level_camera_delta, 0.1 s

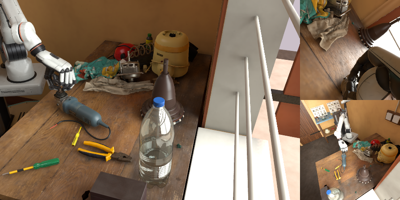R -378 688 1054, -1 96 -27, 100 1 0, 0, tips 24 56 154, 26 77 157, 9 62 100, -14 57 90, -30 56 81. Base. Camera 1511, 2 56 83, 100 -3 0

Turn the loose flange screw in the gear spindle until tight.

R499499500498522500500t502506498i501496498m500500496r500500496l501501497 B500500500
